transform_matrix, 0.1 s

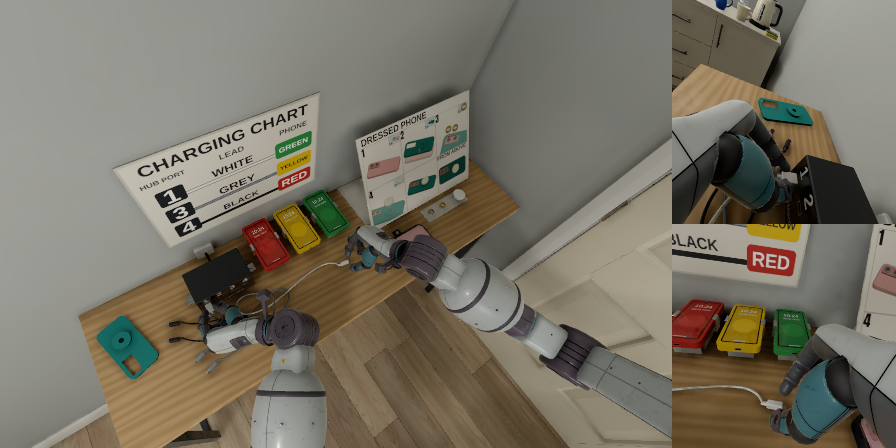R 740 -96 44, 13 36 -92, 94 -33 1, 9, tips 21 37 153, 23 79 155, 9 54 93. L 818 281 48, 83 5 -55, 14 -98 13, 0, tips 18 -45 153, 24 -75 155, 9 -56 79. Base. Camera 481 244 926, 36 -36 -86, -58 -81 9
right matrix: 0.300 0.945 0.132 0.740 0.874 -0.327 0.359 -0.096 0.382 0.008 -0.924 0.044; gripper: 0.009; thumb: 0.021 0.037 0.153; index: 0.023 0.079 0.155; middle: 0.009 0.054 0.093
left matrix: 0.533 0.142 0.834 0.818 0.188 -0.981 0.046 0.281 0.825 0.132 -0.549 0.048; gripper: 0.000; thumb: 0.018 -0.045 0.153; index: 0.024 -0.075 0.155; middle: 0.009 -0.056 0.079
base: 0.000 0.000 0.000

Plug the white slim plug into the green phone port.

right matrix: 0.309 0.941 0.138 0.749 0.871 -0.338 0.357 -0.094 0.382 0.010 -0.924 0.029
left matrix: 0.533 0.140 0.835 0.821 0.189 -0.981 0.044 0.280 0.825 0.134 -0.549 0.047; thumb: 0.023 -0.060 0.149; index: 0.026 -0.058 0.150; middle: 0.009 -0.055 0.080
